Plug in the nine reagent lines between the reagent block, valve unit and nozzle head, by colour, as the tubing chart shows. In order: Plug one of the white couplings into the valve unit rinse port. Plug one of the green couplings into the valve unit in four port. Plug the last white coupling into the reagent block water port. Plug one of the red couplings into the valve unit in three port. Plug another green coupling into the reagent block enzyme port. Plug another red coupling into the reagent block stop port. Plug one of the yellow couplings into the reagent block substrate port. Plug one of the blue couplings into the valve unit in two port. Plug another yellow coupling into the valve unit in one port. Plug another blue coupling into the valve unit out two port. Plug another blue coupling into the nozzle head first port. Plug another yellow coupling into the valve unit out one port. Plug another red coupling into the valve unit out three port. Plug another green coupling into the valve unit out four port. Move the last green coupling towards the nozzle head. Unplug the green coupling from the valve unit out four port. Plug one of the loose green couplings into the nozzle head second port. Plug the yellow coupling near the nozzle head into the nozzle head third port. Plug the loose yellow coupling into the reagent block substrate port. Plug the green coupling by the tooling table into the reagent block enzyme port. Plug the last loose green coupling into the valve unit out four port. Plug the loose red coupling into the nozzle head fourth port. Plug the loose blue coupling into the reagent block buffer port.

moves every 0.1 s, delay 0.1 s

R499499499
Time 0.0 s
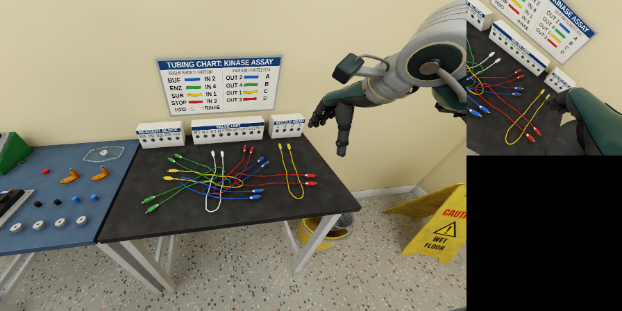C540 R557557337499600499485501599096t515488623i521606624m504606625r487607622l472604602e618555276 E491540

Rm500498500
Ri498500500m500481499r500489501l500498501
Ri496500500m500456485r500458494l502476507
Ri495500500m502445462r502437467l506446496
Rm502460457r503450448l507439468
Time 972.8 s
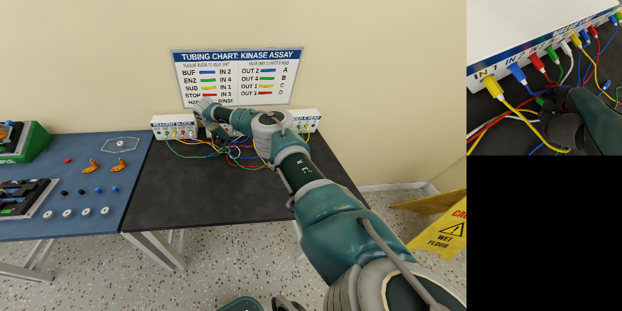C546 R481640400469594486586534538000t532578595i528612620m505540564r490538559l478538554e525567332 E476546

R493499498
R494499499i501498501
R494499499
R494499498
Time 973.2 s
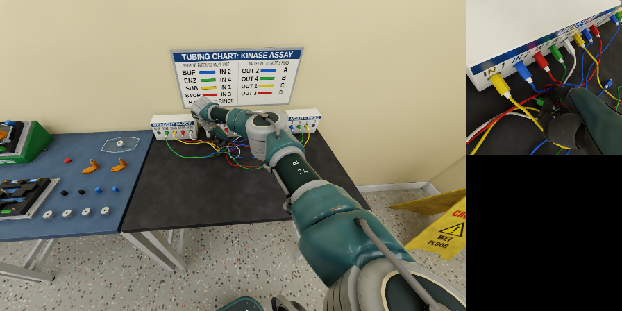C546 R478640400469594486586534538000t532578595i529611620m505540564r490538559l478538554e521567331 E476546

R494499498i500498501
R495499497
R496500496i500497501
R496499496
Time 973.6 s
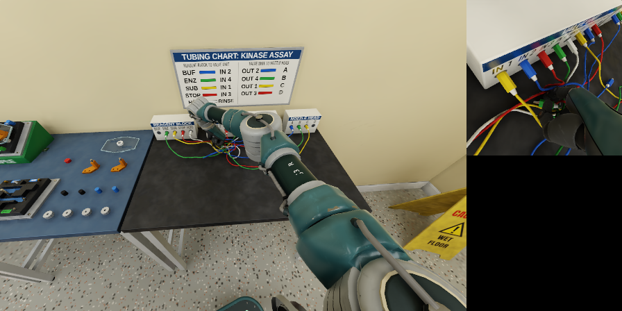C546 R476640400469594486586534538000t532578595i529611621m505540564r490538559l478538554e519568331 E476546

R496499497i500497502
R495499496
hold
Ri500498501
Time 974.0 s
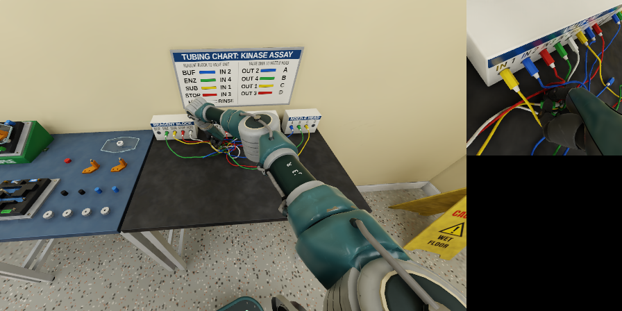C546 R475640399469594486586534538000t532578595i529611622m505540564r490538559l478538554e518568330 E476546

Ri500499500
R499499498t501500499
Ri500499500
Ri500497501
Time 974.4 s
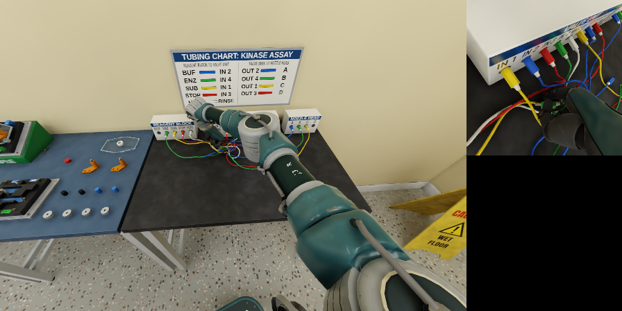C546 R474640399469594486586534539000t533578594i529611621m505540564r490538559l478538554e518568330 E476546

hold
R499500496t500500501i500496501
R498499495i500496501
R498499494
